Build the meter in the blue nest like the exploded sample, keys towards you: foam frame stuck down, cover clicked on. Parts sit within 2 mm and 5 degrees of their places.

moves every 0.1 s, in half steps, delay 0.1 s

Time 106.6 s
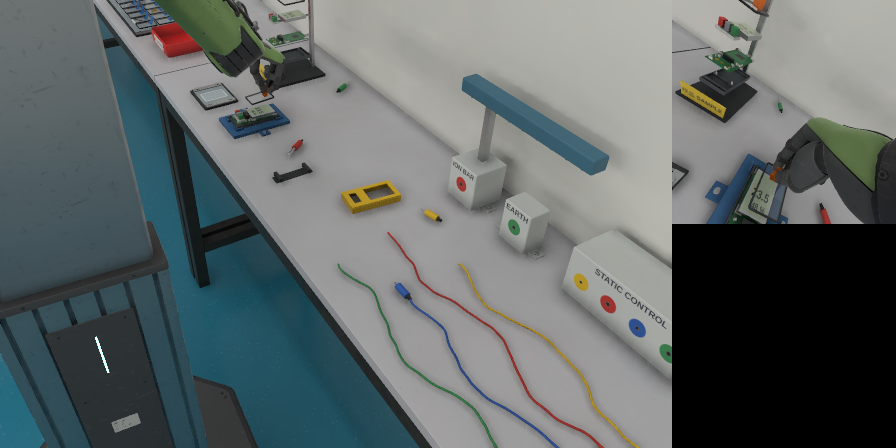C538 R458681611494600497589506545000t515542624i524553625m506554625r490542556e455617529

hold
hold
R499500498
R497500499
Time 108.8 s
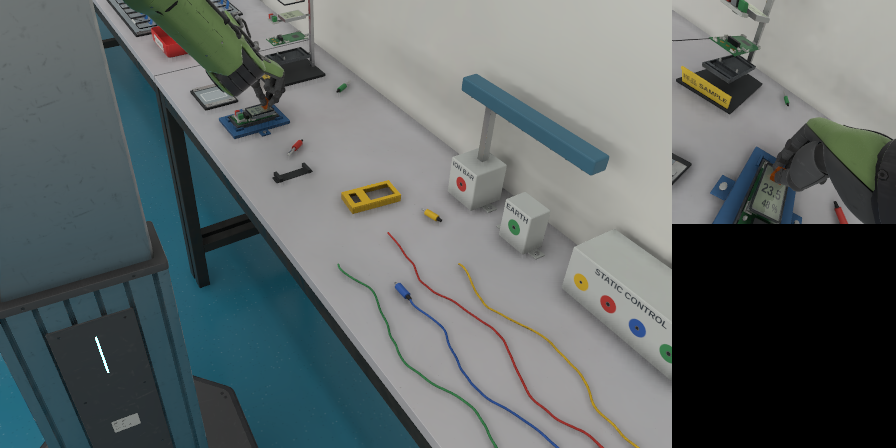C538 R457690611494600497589506545000t515542624i524552625m506554624r490543555e455627529

Re499490498
hold
Rt503514495m500495498
R502500499
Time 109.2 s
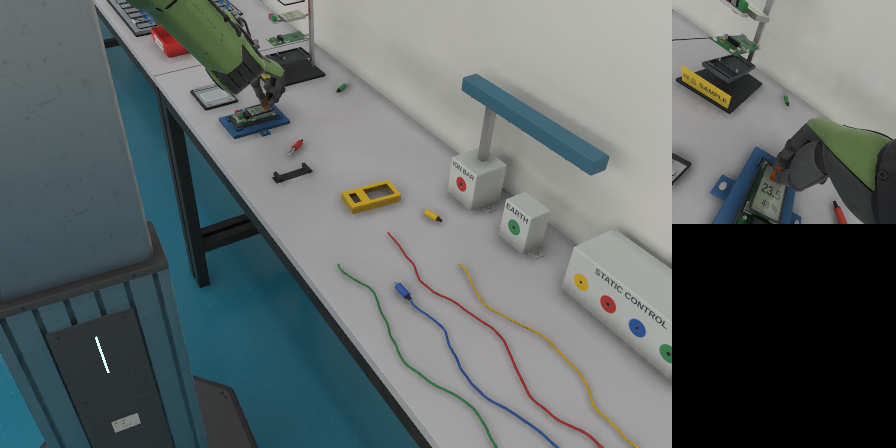C538 R457690611494600497589507545000t516542624i524552625m506554625r490543555e455626529

hold
Rt502511495i498493497m499495498
Rt501505498i499497499m500498499
R503500501t500499500i500501500m500501500
R503498501t500498500i500502500m500502500
Rt500497500i500503500m500503500
R500488500t500497500i500504500m500504500
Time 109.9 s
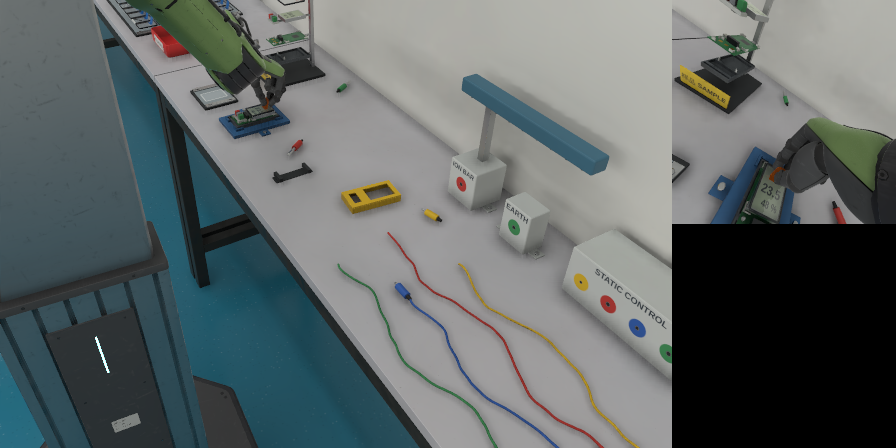C538 R458689611495600497589506545001t515539624i524554626m507556625r490543555e455626529

R499474498501500497500t500494500i500506500m500505500r500498504
R497456499501500494500i500505500m500503500r500497506
R497446499501502494500r500497507
R500460500r500499506
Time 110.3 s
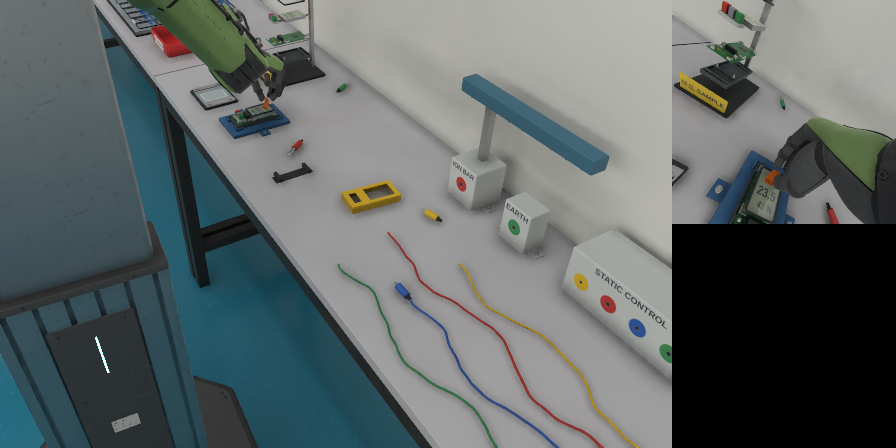C538 R458683611497600497589504545011t515534624i524560625m507561625r490541560e457625529

R500484500r500500504
Rr500500503
hold
Rr500500501
